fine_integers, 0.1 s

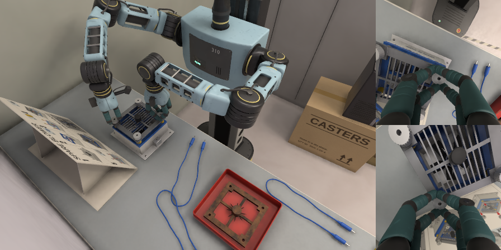R 514 -146 108, 0 0 -100, 43 90 0, 0, tips 19 -8 132, 19 2 129, -19 6 132, -19 -1 128. L 393 -23 109, 0 0 -100, -40 92 0, 0, tips 20 0 128, 19 -9 133, -19 -2 129, -19 6 132. Base. Camera 786 460 806, -47 -41 -78, -63 78 -3
51355,-14642,10841,-6986,-30627,7,0,1874,-768,13187,1857,238,12924,-1857,628,13213,-1857,-112,12821,39289,-2348,10876,-6418,30742,38,0,1953,-32,12784,1857,-926,13318,-1857,-168,12872,-1857,584,13202,0,0,0

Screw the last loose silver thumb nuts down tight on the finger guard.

51501,-14415,11575,-4966,-31008,1,7085,1874,-5168,13287,1857,5538,13224,-1857,5528,13213,-1857,-5512,13221,39208,-2174,11328,-8285,30302,52,6955,1853,5068,13284,1857,-5526,13218,-1857,-5568,13172,-1857,5484,13202,0,10,6
